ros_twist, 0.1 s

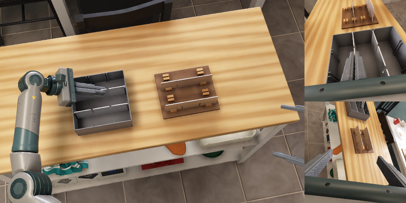R 467 -251 1131, 49 56 -67, 87 -26 42, 128. L 753 285 914, 5 -81 -59, -100 -6 0, 2. Base. Camera 222 156 2109, 36 -4 -93, -12 -99 0

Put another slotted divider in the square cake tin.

right_twist: {linear: {x: 0.000, y: 0.000, z: 0.000}, angular: {x: 0.00, y: 0.00, z: 0.00}}
right_gripper: {position: 0.128}
left_twist: {linear: {x: 0.002, y: 0.000, z: -0.005}, angular: {x: 0.00, y: 0.00, z: 0.00}}
left_gripper: {position: 0.000}
cmd_vel: {linear: {x: 0.000, y: 0.000}, angular: {z: 0.00}}
